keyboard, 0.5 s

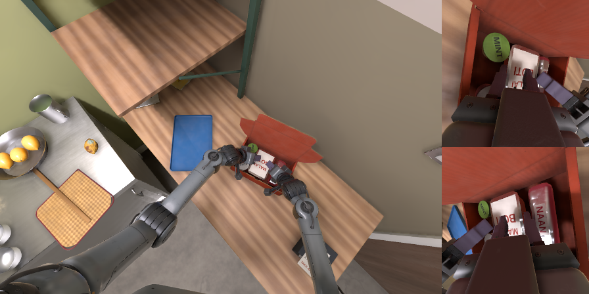R 244 862 236, -12 75 65, 75 50 -44, 34. L 163 858 283, 62 75 22, 75 -50 -43, 34. Base. Camera 928, 0 93 36, 100 0 0

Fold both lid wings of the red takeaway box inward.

R> d27 r68 s19 i1 q4 l5 z36 L> a32 r69 w26 i7 e7 j3 z35
